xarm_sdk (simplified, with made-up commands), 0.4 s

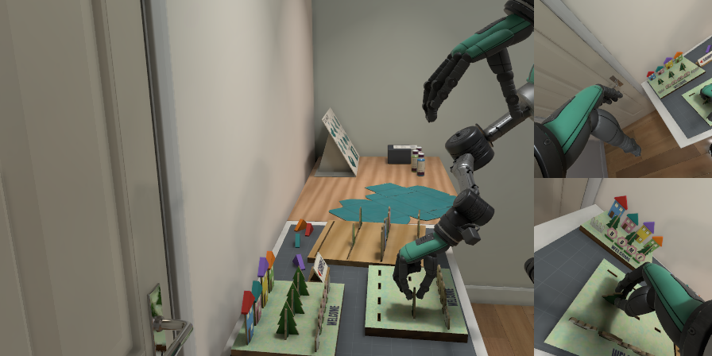R 405 165 80, 5 0 -100, 100 1 5, 7, tips 15 35 125, 24 56 126, 6 56 125, -10 43 56, -22 42 51. L 348 431 506, 0 0 -100, -100 -1 0, 96, tips 15 12 123, 21 -106 124, 4 -106 125, -13 -107 122, -28 -104 102. Base. Camera 485 1252 621, 20 -95 -25, -98 -20 -4
right.set_servo_cartesian([404.9, 164.8, 80.0, 176.9, 0.1, 90.7])
right.set_gripper_position(58)
right.move_thumb(15.0, 34.6, 124.6)
right.move_index(23.6, 56.4, 125.9)
right.move_middle(6.2, 55.9, 125.4)
right.move_ring(-9.9, 43.1, 55.9)
right.move_little(-22.0, 42.0, 50.9)
left.set_servo_cartesian([348.4, 430.5, 506.2, -179.8, 0.1, -89.6])
left.set_gripper_position(850)
left.move_thumb(15.0, 12.0, 123.1)
left.move_index(21.1, -105.7, 124.2)
left.move_middle(4.0, -106.2, 125.3)
left.move_ring(-12.5, -106.9, 121.5)
left.move_little(-28.2, -104.4, 102.2)
base.move(0.0, 0.0, 0.0)

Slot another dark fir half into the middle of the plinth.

right.set_servo_cartesian([405.0, 165.0, 83.7, 176.9, 0.1, 90.7])
right.set_gripper_position(146)
right.move_thumb(15.0, 31.6, 124.6)
right.move_index(23.8, 62.7, 125.9)
right.move_middle(6.2, 62.4, 125.4)
right.move_ring(-9.8, 39.9, 64.2)
right.move_little(-21.2, 39.6, 57.8)
left.set_servo_cartesian([348.3, 430.4, 506.2, -179.8, 0.1, -89.6])
base.move(0.0, 0.1, 0.0)
